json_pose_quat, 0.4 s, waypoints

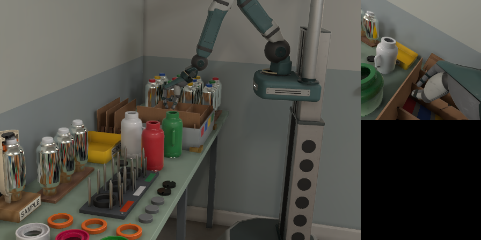R 525 113 169, 3 26 -96, 99 -16 -1, 5, tips 16 32 125, 16 60 125, 6 43 74. Base. Camera 313 2149 689, 8 -96 -27, -100 -9 4
{"arm": {"position": [0.525, 0.113, 0.169], "rotation": [0.090, -0.755, -0.641, -0.099], "gripper": 0.005, "thumb": [0.016, 0.032, 0.125], "index": [0.016, 0.060, 0.125], "middle": [0.006, 0.043, 0.074]}, "base": [0.000, 0.000, 0.000]}

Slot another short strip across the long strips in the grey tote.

{"arm": {"position": [0.528, 0.133, 0.187], "rotation": [0.018, -0.654, -0.756, -0.040], "gripper": 0.003, "thumb": [0.015, 0.033, 0.125], "index": [0.016, 0.061, 0.126], "middle": [0.006, 0.043, 0.073]}}
